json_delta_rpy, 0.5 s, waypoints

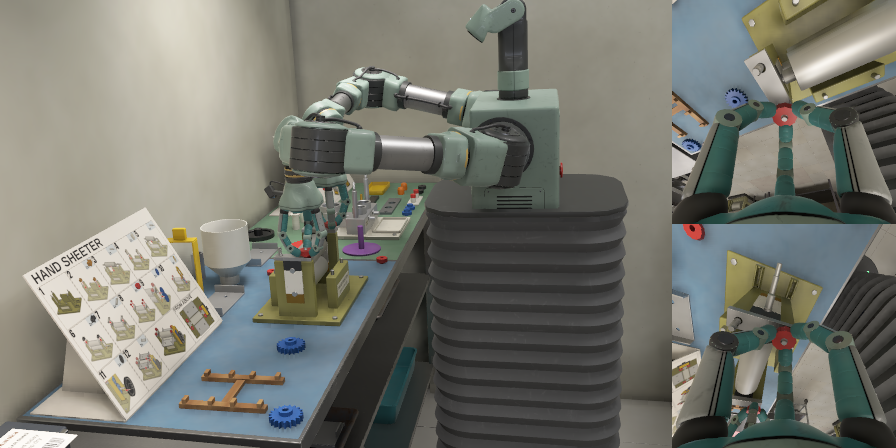R 452 -9 166, 0 0 -100, -98 19 0, 21, tips 0 -18 146, 17 7 146, -15 11 146. L 453 192 166, 0 0 -100, 7 -100 0, 21, tips 0 19 146, 14 -10 146, -18 -7 146. Base. Camera -42 1666 669, 26 -92 -28, -96 -26 -7

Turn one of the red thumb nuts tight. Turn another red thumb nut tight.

{"right": {"position": {"x": -0.2, "y": -0.3, "z": 0.7}, "rotation": {"roll": -0.1, "pitch": 0.0, "yaw": -7.0}, "grip": 0.05, "thumb": {"thumb_x": 0.0, "thumb_y": 19.5, "thumb_z": -10.6}, "index": {"index_x": -28.9, "index_y": -6.2, "index_z": -17.0}, "middle": {"middle_x": 20.2, "middle_y": -19.6, "middle_z": -16.0}}, "left": {"position": {"x": -0.8, "y": 0.1, "z": 1.2}, "rotation": {"roll": -0.2, "pitch": 0.2, "yaw": -7.2}, "grip": 0.05, "thumb": {"thumb_x": 0.0, "thumb_y": -19.7, "thumb_z": -10.6}, "index": {"index_x": -20.5, "index_y": 19.3, "index_z": -15.9}, "middle": {"middle_x": 28.0, "middle_y": 8.9, "middle_z": -16.0}}, "base": {"forward": 0.1, "left": 0.1, "turn_left": 0.0}}
